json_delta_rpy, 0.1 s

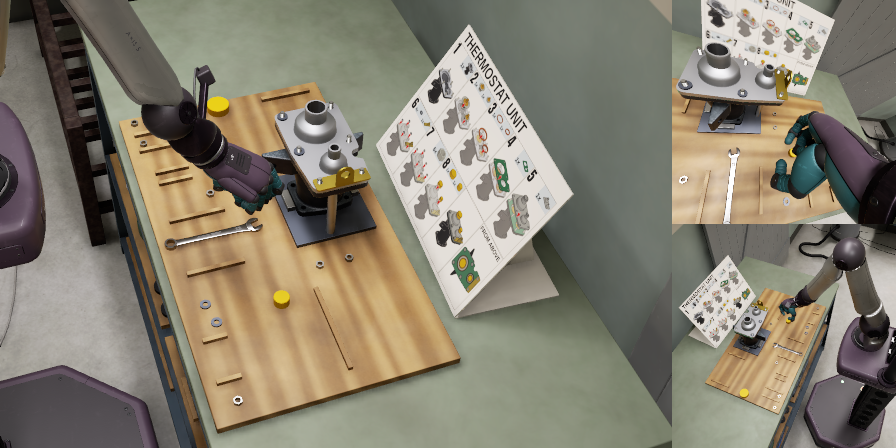R 452 -40 984, -1 23 -97, 88 -45 -12, 14, tips 17 26 106, 17 68 108, 7 44 74, -10 41 66, -22 39 60. Base. Camera 175 -1045 2104, 26 61 -75, 94 -35 5

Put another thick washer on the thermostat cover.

{"arm": {"position": {"x": -11.9, "y": -15.7, "z": -20.2}, "rotation": {"roll": -2.7, "pitch": -0.5, "yaw": 3.6}}}
